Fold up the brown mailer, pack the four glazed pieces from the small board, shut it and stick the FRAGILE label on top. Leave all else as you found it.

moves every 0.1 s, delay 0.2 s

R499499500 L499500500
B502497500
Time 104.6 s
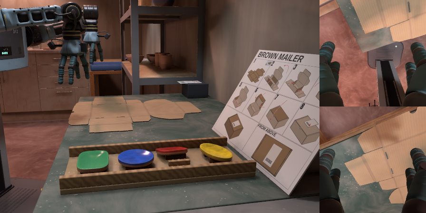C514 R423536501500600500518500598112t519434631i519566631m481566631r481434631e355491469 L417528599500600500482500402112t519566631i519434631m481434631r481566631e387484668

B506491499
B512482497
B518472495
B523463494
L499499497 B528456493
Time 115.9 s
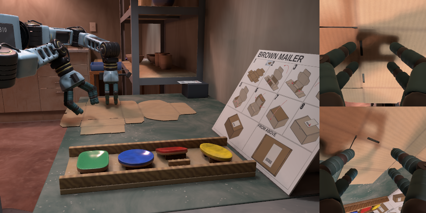C514 R430562502545589502569464563054t519465631i519536631m481535631r481465631e398519425 L445569559499600500519500402051t518534631i519467631m481467631r481533631e394501614

R451502520516530509500e496516518 L499508499
R464502515511522507500e499507514 L499507499
hold
R492501503
R497500501501502501500
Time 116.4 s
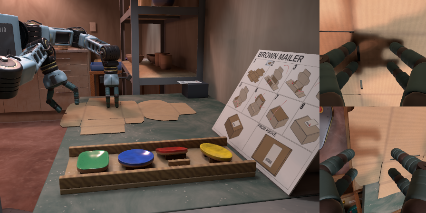C514 R411562511535593506591464523054t519465631i519536631m481535631r481465631e396526433 L446572559501600500519500402051t518533631i519466631m481467631r481532631e395501614

R499500500
Li500502500
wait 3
Lm500501501r500502501
R501500500
Li500503500
hold
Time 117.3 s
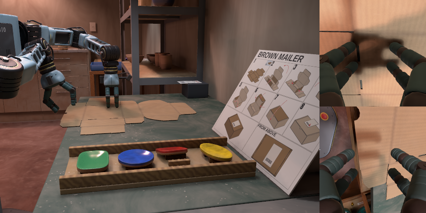C514 R409563512534594506592466518054t519465631i519536631m481535631r481465631e396526434 L446572559500600500519500402051t518533631i519466631m481466631r481532631e395501614

hold
hold
R500513499501500498500 Lm500502500r500503500
R500526498501500497500 Lm500502500
R503534498501499495500 Lm500502501r500503501
R507533498501499495500
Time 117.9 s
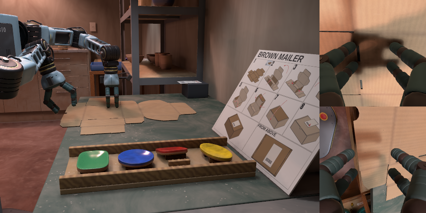C514 R409565512535594506592465518054t519465631i519536631m481535631r481465631e396526433 L446572559500600500519500402051t518533631i519467631m481467631r481533631e395501614

R512522500501499495500
R515510502501500495500
R513497502501500495500
R508488501501500494500
R505480501501500495500t500501500
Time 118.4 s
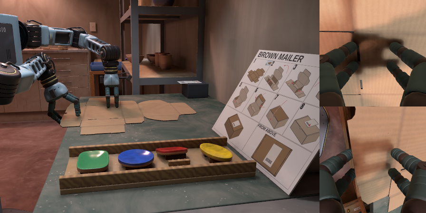C514 R413574512540591508589459518055t519465631i519536631m481535631r481465631e395529431 L446572559500600500519500402049t518533631i519468631m481467631r481533631e395501614

R506475501501500495500i500498500m500498500 L499507500r500503501
R509470502501500497500t500506499i500492499m500493499r500508499e507485502 Li500501501
R514467503501500499500t500510499i500486498m500486498r500515498
R521469505499500504500t500514498i500483496m500483497r500520497
R527472506498501509500t500508499i500492498m500491498r500513498
